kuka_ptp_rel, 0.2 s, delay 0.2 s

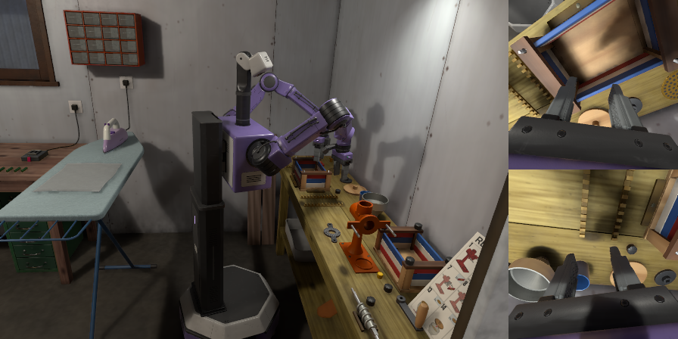R joints 138 23 40 103 -32 -69 67, 501 -124 153, 7 1 -100, -4 100 1, 48. L joints 144 -1 21 92 3 -65 -11, 523 108 155, -1 0 -100, 82 58 0, 48. Torso joints 659. Base. Camera -418 -1344 760, 34 86 -38, 94 -35 4

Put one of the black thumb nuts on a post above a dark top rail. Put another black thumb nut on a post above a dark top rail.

R: PTP_REL {A1 0.62, A2 7.47, A3 -1.73, A4 -0.74, A5 -2.98, A6 -2.04, A7 -9.48}
L: PTP_REL {A1 -6.75, A2 -4.97, A3 0.62, A4 -10.39, A5 1.11, A6 -3.41, A7 4.11}
SET_torso({t1 -0.9})
